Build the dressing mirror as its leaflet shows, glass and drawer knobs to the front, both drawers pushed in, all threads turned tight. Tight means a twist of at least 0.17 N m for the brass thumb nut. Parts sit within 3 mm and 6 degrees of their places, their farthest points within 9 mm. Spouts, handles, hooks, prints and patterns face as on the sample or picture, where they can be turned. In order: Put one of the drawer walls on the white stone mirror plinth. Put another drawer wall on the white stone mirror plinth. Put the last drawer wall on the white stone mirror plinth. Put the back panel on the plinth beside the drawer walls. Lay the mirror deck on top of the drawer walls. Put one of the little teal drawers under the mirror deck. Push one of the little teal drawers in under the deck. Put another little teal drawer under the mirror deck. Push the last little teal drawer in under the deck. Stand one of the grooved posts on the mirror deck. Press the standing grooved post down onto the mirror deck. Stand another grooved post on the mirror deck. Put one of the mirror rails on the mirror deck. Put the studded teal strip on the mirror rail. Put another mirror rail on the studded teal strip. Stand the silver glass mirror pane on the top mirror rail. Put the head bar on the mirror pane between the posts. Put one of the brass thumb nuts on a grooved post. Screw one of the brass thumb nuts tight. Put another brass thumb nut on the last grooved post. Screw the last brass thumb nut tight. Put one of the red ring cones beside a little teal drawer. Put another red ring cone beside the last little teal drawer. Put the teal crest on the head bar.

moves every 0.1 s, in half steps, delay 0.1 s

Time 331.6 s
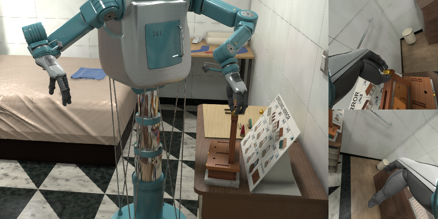C523 R413615541500600501565500424096t515488623i521606624m504606625e382595621 L569637568502600497462503592018t516470624i524437625m507437625e591570654

L502502500500568502500
L502502500500560502500
L502502500500550500500e503476497
L502502500500542500500
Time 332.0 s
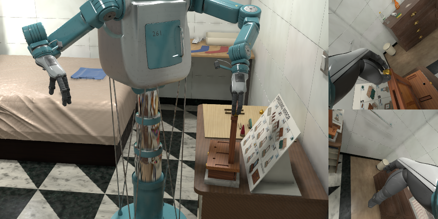C523 R413615541500600501565501424096t515488623i521606624m504606625e382595621 L569637568499600497509503600018t516470624i524437625m507437625e595565658

L502502500500538500500
L502502498500536500500
L500502498500536500500t498491497
L500502500500536500500
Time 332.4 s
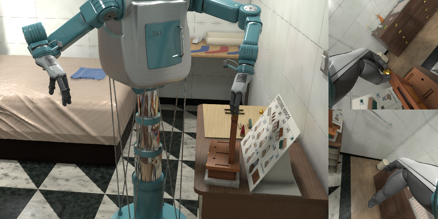C523 R413615541500600501565501424096t515488623i521606624m504606625e382595621 L569637568498600497539503592018t516470624i524437625m507437625e594566657

L500502500500538500500
L500502500500542500500
L500502500500546500500
L500502500500550498500
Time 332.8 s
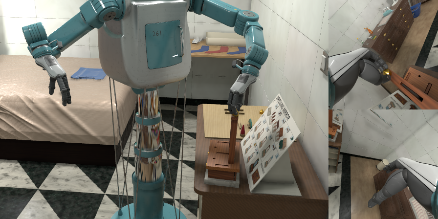C523 R413615541500600501565501424096t515488623i521606624m504606625e382595621 L569637568497600498564504577018t515470624i523437625m507437625e590571654

L500502500500552498500
L500502500500544500500t499492498i500503499
L500500500500532500500t499491497m500506498
L500500500500518500500
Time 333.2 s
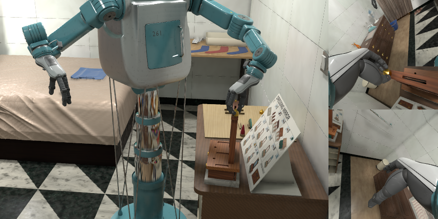C523 R413615541500600501565501424096t515488623i521606624m504606625e382595621 L569637568496600498583504555018t515470624i524437625m507437625e583573648

hold
Lt498494499i500501500m499504499
hold
L500502500500498498500t499495499m500503499
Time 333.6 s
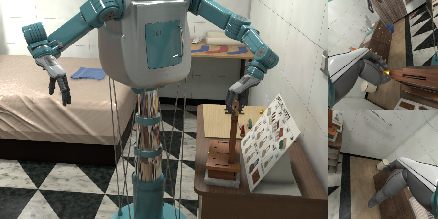C523 R413615541500600501565501424096t515488623i521606624m504606625e382595621 L569637568496600499586504551019t515470624i524437625m506437625e580573645

L502502500500488498500t500498500i500501500m501501500
L502500500500476500500t501500500i500500499m501500500e532492526
L502500500500460500500t500501500i500499500m500499500
L504500499500448500500t500502499i500497500m500498499
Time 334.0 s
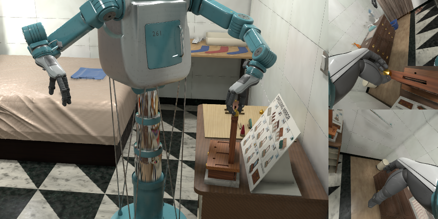C523 R413615541500600501565501424096t515488623i521606624m504606625e382595621 L569637568497600498579503561020t514471624i524437625m507436626e584572648

L502500500500446500500t501502499i500497500m500498499
L500498500500450500500t501503500i500497500m500497500
L498498500498454502500t500502500
L498498500498458502500i500498500m500497500
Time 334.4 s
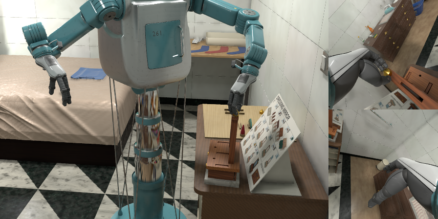C523 R413615541500600501565501424096t515488623i521606624m504606625e382595621 L570637568499600497551503586026t515474624i524433625m507433625e592569656

L500500500500460500500t500501500
L500500500502462500500
L498500500500464502500e500468492
L498500500500462502500
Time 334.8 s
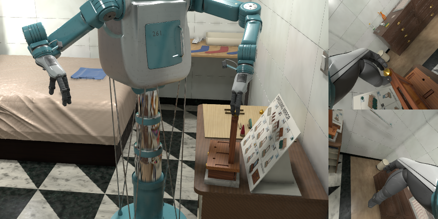C523 R413615541500600501565501424096t515488623i521606624m504606625e382595621 L570637568499600497525503597029t515475624i524432625m507430625e594562657

L500500500500458500500
L500500500500452500500
L500500498500444500500
L500500498500438500500
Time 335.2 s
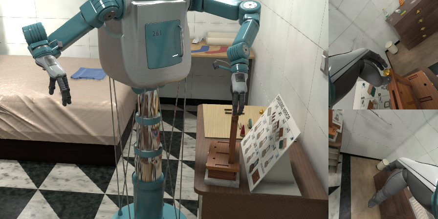C523 R413615541500600501565501424096t515488623i521606624m504606625e382595621 L570637568500600497493503600029t515475624i524432625m507430625e594560656

L500498498498448500500e487514486
L500498498498464500500
L500500500500482500500
hold
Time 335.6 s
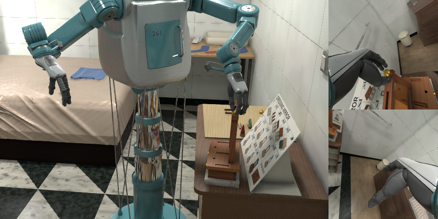C523 R413615541500600501565501424096t515488623i521606624m504606625e382595621 L569636568501600496461504592029t515475624i524432625m507430625e592564654

hold
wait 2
L502500500t500499500i499501500m500502500
L504500499500502500500t500496500i499503500m500504500
L504500499500504500500m500504500
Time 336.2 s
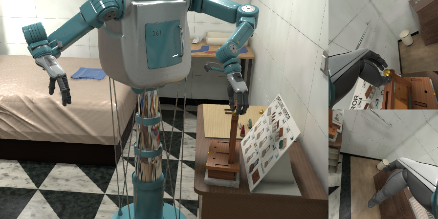C523 R413615541500600501565501424096t515488623i521606624m504606625e382595621 L570636568501600497461503592026t515474624i524433625m507432625e592564654

Li500503500m500504500
L500500500500504500500t500502500i500503500m500504500
L500500500500506500500i500503500m500504500
L500500500500512500500i500503500m500504500
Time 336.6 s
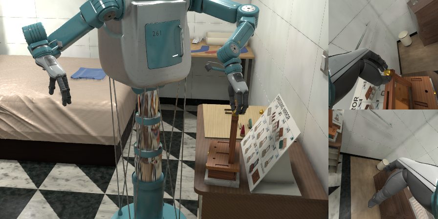C523 R413615541500600501565501424096t515488623i521606624m504606625e382595621 L570636568501600497464503593022t515474624i523436625m507437625e592564654

L500502500500518500500i500503500
L500502500500530500500t501496500i500499500m499501500
L498502502500542500500t501492499i500501500m499502499
L498502502500548500500t501489498i499503499m499503498
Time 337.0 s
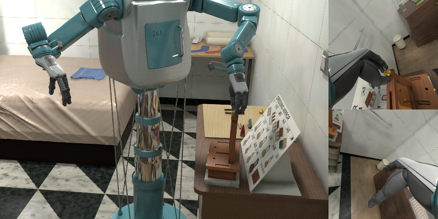C523 R413615541500600501565501424096t515488623i521606624m504606625e382595621 L570637568500600497480503598020t515473624i524437625m506439625e593563655

L500502500500546500500t500491498i499505498m500503498
L500502500500536500500t499491498i499507498m500505498e501480496
L500500500500524500500
hold
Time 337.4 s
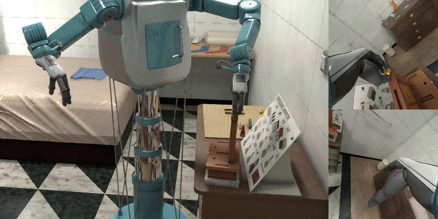C523 R413615541500600501565500424096t515488623i521606624m504606625e382595621 L570637568500600497510504599018t516471624i523437625m506440624e594559656

Lm500504499
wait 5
L500502500
hold
hold
L500502500500502500500t499483495i499510497m500507497
L500502500500504500500t500473490i498515495m500512495
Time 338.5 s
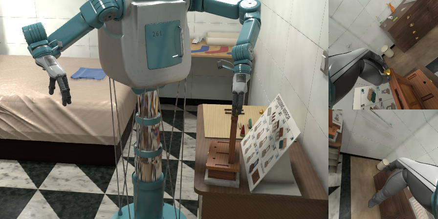C523 R413615541500600501565501424096t515488623i521606624m504606625e382595621 L570637568499600497512503599017t516471624i524437625m506440625e594559656

L498502502500508500500t501471489m500512494
L498502500500514500500i497516494m499513494
L500502500500520500500t503471489
L500502500500524500500
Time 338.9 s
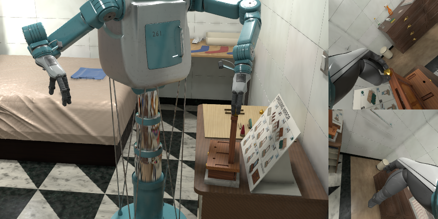C523 R413615541500600501565501424096t515488623i521606624m504606625e382595621 L570637568499600497518503598015t514470624i524438625m507441625e594559655

L500502500500524500500
L500504500500524500500
L500504500500526500500
L500504500500526500500
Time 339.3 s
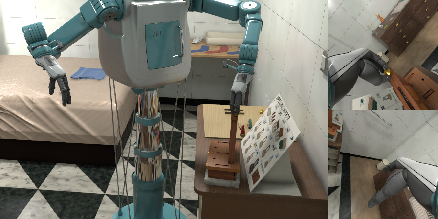C523 R413615541500600501565501424096t515488623i521606624m504606625e382595621 L569636568499600497534504594015t514470624i524438625m506441625e594561656

L500504500500524500500
L500504500500524500500
L500504500500526500500t503473489
L498504500500526502500
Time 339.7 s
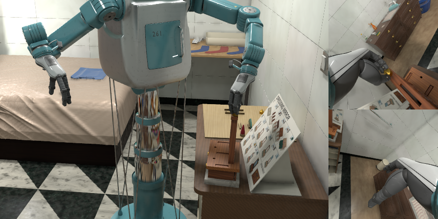C523 R413615541500600501565501424096t515488623i521606624m504606625e382595621 L569636568498600497553504585015t514470624i524438625m506441625e592568656

L498504500500524500500
L498504500500524500500
L500504500500526500500
L500504500502526500500e477506478
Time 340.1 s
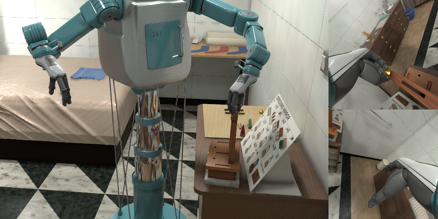C523 R413615541500600501565501424096t515488623i521606624m504606625e382595621 L569636568498600497565504576015t514469624i524438625m505441625e590570654

L498504500502524500500
L500504500500524500500
L500504500500522500500
L500504500500518500500
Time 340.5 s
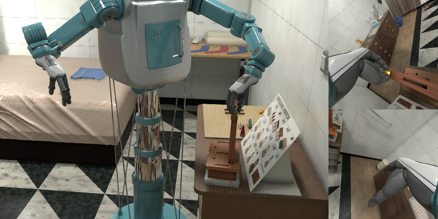C523 R413615541500600501565501424096t515488623i521606624m504606625e382595621 L569636568497600498578504563015t514469624i524438625m505441625e586571650

L500504500500510500500
hold
hold
L500500500
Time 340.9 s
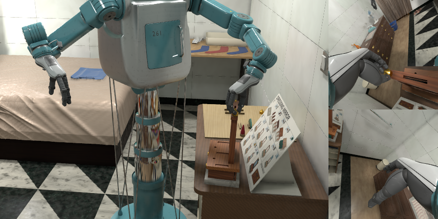C523 R413615541500600501565501424096t515488623i521606624m504606625e382595621 L569636568497600498582504557015t514469624i524438625m505441625e583572647

hold
hold
Lt503484495i498510497m500511495
Lt503491498i498508498m500509496
L500506500500496500500t502495499i499505498m500506497
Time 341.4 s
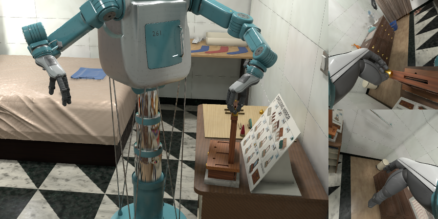C523 R413615541500600501565500424096t515488623i521606624m504606625e382595621 L569636567497600498582504557007t513464622i523442624m506441625e583571647

L500508502500486500500t500498499i500501499m500501499
L500510502500474500500t500500499i500499500m500499500
L503508503502458500500t500501500i500498500m500498500
L503508503502448500500t501501500i500498500m500498500
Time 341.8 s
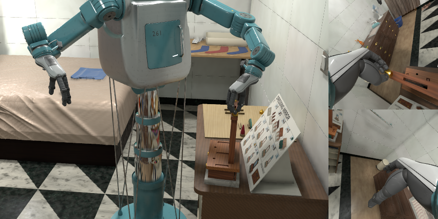C523 R413615541500600501565500424096t515488623i521606624m504606625e382595621 L569636568497600498574504567009t512465622i523441624m506440625e586571650

L502508502500448500500t501502500i500497500m500497500e533472530
L500506502500452500500t502508501i500492501m500491500
L500506502500456500500t503512502i500490501m500490500
L500504500500460500500t504512503i500490501m500494500
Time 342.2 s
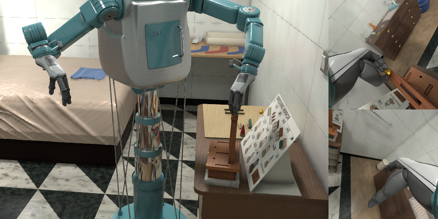C523 R413615541500600501565501424096t515488623i521606624m504606625e382595621 L570637568499600498542503591024t513472622i523433625m506432625e594564656

L500500500498464500500t503507502i500496501m501499500
L498498500498468500500t501501501i500501500
L498498500500468502500t500498500
L498500500500464502500
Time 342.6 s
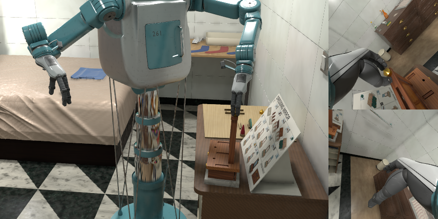C523 R413615541500600501565501424096t515488623i521606624m504606625e382595621 L570637568500600497522503598033t516478624i523429625m507431625e594559655

L500502500500456500500
L500500500500448500500
L500498500500436500500e490520492
L500498498500426500500
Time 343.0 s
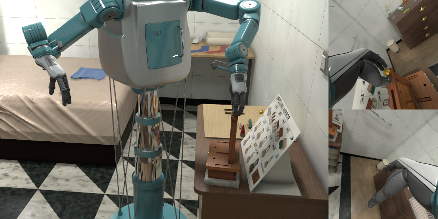C523 R413615541500600501565501424096t515488623i521606624m504606625e382595621 L569637568500600497488503599031t515476624i523430625m507431625e594560655

L497500497500418500500
L498500498500414500500e458522458
L500500498500412498500
L500500498500414498500
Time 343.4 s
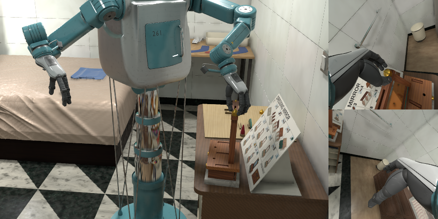C523 R413615541500600501565501424096t515488623i521606624m504606625e382595621 L569637568502600498434503575031t515476624i523430625m507431625e588564649

L498500500500416500500e434520451
L498500500500424500500e436524461
L500500500500444500500e447532471
L500504502502464500500
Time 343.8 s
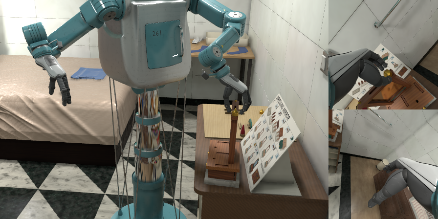C523 R413615541500600501565501424096t515488623i521606624m504606625e382595621 L569636568503600499404503526030t515476624i523430625m507431625e575569640

hold
hold
L500500500
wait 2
Lm500501500e499510504
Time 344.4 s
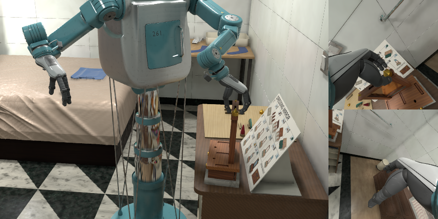C523 R413615541500600501565501424096t515488623i521606624m504606625e382595621 L569637568503600500401503516030t515476624i523430625m507431625e571572638

L500500500500502500500t500494500i500506500m500507500
Lt500489500i500511500m500511500e501512506
L500500500500502500500m500505500
L500500500500504500500t500502500i500505500m500500499
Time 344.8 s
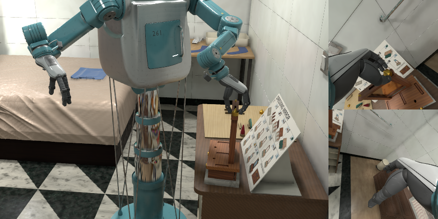C523 R413615541500600501565501424096t515488623i521606624m504606625e382595621 L569637568503600500401503517019t515471625i524437626m507437626e571574639

L500502500500508500500t501489496i499504498m499506497
L500502500500510500500t502478492i498509496m499512495
L500500500500514500500t502477492
L500500500500518500500i499510497
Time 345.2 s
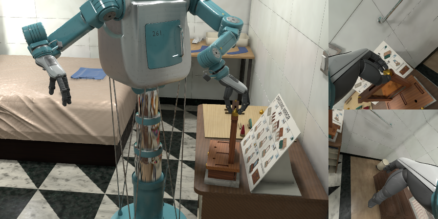C523 R413615541500600501565501424096t515488623i521606624m504606625e382595621 L569637568503600500402503522017t516470624i523438625m506439625e572574639

L500502500500522500500
L500502500500524500500t501479493
L500502500500524500500t501477492i498512496m500510496
L500502500500524500500t501474490i498513495m499512495
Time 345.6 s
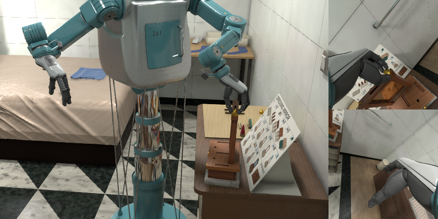C523 R413615541500600501565500424096t515488623i521606624m504606625e382595621 L569636568503600499407503536016t516469624i524438625m506439625e576574642

L500502500500524500500t501477492i498511496m499510496
L500502500500526500500t500483494i498509497m500508497
L500506500500526502500t499493498i499503499m501507497
L502506500500524502500t498499500i499501500m501505498
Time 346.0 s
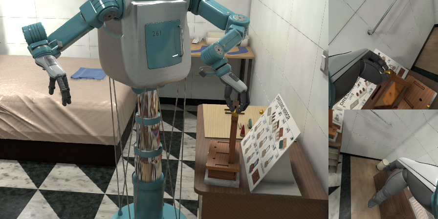C523 R413615541500600501565500424096t515488623i521606624m504606625e382595621 L569636568503600498415504552010t516464623i524441624m505439625e580573645

L500506500500524500500t498501500i499500500m500504498
L500506500500524500500
L500506500500524500500
L500506500500524500500
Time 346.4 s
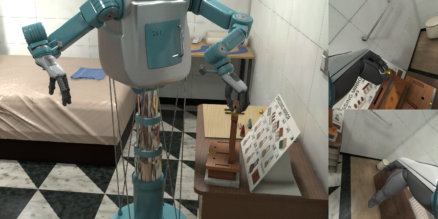C523 R413615541500600501565500424096t515488623i521606624m504606625e382595621 L569636568502600498425503566012t516467623i523440624m506439625e584572649

L500506500500524500500
L500506502500518500500
L500506500500512500500
L500506500502508500500
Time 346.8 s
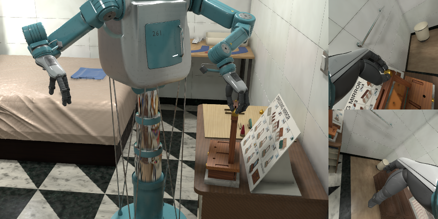C523 R413615541500600501565500424096t515488623i521606624m504606625e382595621 L569636568502600497437504577012t516467623i523440624m506440625e587572651

L500506500502508500500
L500506500500508500500
L500506500500510500500
L500506500500516500500e510492508
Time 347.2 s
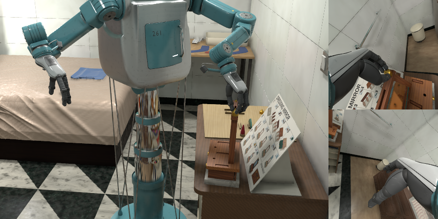C523 R413615541500600501565500424096t515488623i521606624m504606625e382595621 L569636568502600497442504581012t516467623i523440624m506440625e588571652

L500506500500520500500
L500506502500522500500
L500506502500524500500
L500506500500518500500
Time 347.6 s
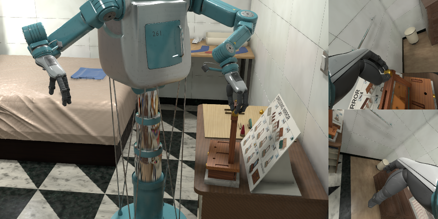C523 R413615541500600501565500424096t515488623i521606624m504606625e382595621 L569636568502600497455504589012t516467623i523440624m506440625e591570655

L500506500500512502500
L500506500502510502500
L500506500500508500500
L500506500500508500500t496499500m501502499
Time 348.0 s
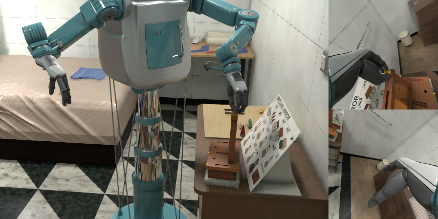C523 R413615541500600501565500424096t515488623i521606624m504606625e382595621 L569636568501600497462503593012t517467623i523440624m506440625e592569656

L498506500500508500500
L500506500500508500500
L500506500500508500500
L500506500500508500500
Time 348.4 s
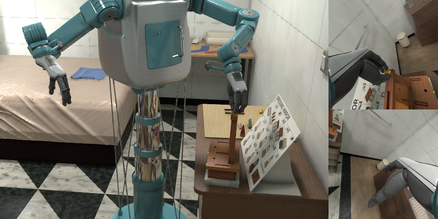C523 R413615541500600501565500424096t515488623i521606624m504606625e382595621 L569636568501600496468504595012t516467623i523440624m506439625e593569656

L500506500502508500500
L500506500502510500500
L500506500500510500500
L500506500500514500500
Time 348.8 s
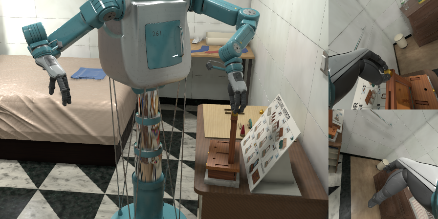C523 R413615541500600501565500424096t515488623i521606624m504606625e382595621 L569636568501600497474503596013t516467623i523440624m506439625e593568657

L500506500500520500500
L500506500500524500500
L500506500500524500500e505488503
L500506500500518500500i500501500
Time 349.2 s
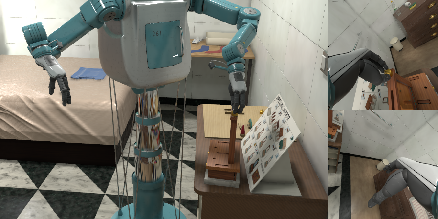C523 R413615541500600501565500424096t515488623i521606624m504606625e382595621 L569636568500600496489504599013t515468623i523439624m506440625e594566658

L500506500500512500500
L500506500500510502500
L500506500500508500500
L502506500500508500500
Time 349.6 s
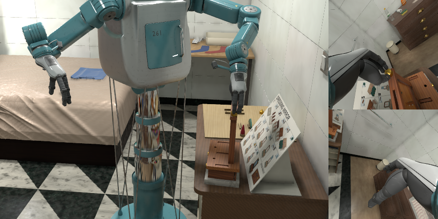C523 R413615541500600501565501424096t515488623i521606624m504606625e382595621 L569636568500600496497504600013t514468623i523439625m507441625e595565658

L500506502502510500500
L500506502502516500500
L500506500502520500500
L502506500500516500500t500497500
